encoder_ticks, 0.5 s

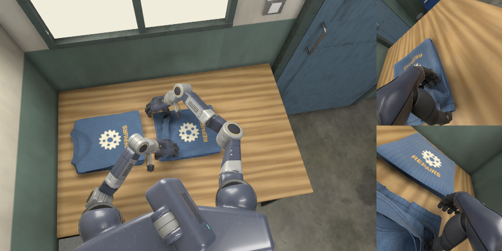R joints 11 69 -74 39 103 -64 -69, 605 0 39, 0 7 -100, 9 99 7, 73, tips 15 1 124, 21 90 125, 4 90 125, -13 90 122, -28 91 109. L joints 28 32 -65 102 51 -86 -35, 380 -7 40, 0 7 -100, -9 99 7, 70, tips 15 -4 124, 21 -90 125, 4 -89 125, -12 -89 122, -27 -90 108. Torso joints 520. Base. Camera -5 -27 1314, 38 -8 -92, -17 -98 2
2169,2833,1201,2492,3220,1316,1263,73,15,1,124,21,90,125,4,90,125,-13,90,122,-28,91,109,2362,2412,1312,3206,2627,1068,1652,70,15,-4,124,21,-90,125,4,-89,125,-12,-89,122,-27,-90,108,520,0,0,2048

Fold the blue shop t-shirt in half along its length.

2177,2824,1219,2494,3235,1314,1245,71,15,3,124,21,90,125,4,90,125,-13,90,122,-28,91,108,2342,2434,1313,3207,2620,1048,1678,71,15,-4,124,21,-89,125,4,-90,125,-12,-90,122,-28,-91,109,520,0,0,2048
